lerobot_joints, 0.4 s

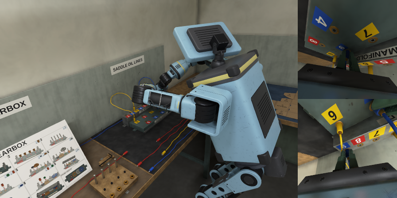R joints 128 24 -124 89 64 -58 94, 658 -176 92, 57 -14 -81, 26 97 1, 11. L joints 117 9 -114 77 93 -31 10, 597 -74 57, 29 -51 -81, 87 50 -1, 11. Torso joints 423. Base. Camera -248 944 760, 60 -67 -44, -77 -63 -8
{"right_j1.pos": 128.5, "right_j2.pos": 24.0, "right_j3.pos": -123.8, "right_j4.pos": 89.0, "right_j5.pos": 63.6, "right_j6.pos": -57.8, "right_j7.pos": 93.8, "right_grip.pos": 10, "left_j1.pos": 117.5, "left_j2.pos": 9.5, "left_j3.pos": -114.4, "left_j4.pos": 77.2, "left_j5.pos": 92.7, "left_j6.pos": -31.3, "left_j7.pos": 9.6, "left_grip.pos": 10, "t1.pos": 423.3, "forward.pos": 0.0, "left.pos": 0.0, "turn_left.pos": 0.0}

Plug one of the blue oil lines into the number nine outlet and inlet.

{"right_j1.pos": 128.4, "right_j2.pos": 23.9, "right_j3.pos": -123.6, "right_j4.pos": 88.6, "right_j5.pos": 64.6, "right_j6.pos": -58.3, "right_j7.pos": 93.1, "right_grip.pos": 26, "left_j1.pos": 117.2, "left_j2.pos": 9.3, "left_j3.pos": -114.0, "left_j4.pos": 76.6, "left_j5.pos": 93.6, "left_j6.pos": -32.3, "left_j7.pos": 8.7, "left_grip.pos": 26, "t1.pos": 423.7, "forward.pos": 0.0, "left.pos": 0.1, "turn_left.pos": 0.0}
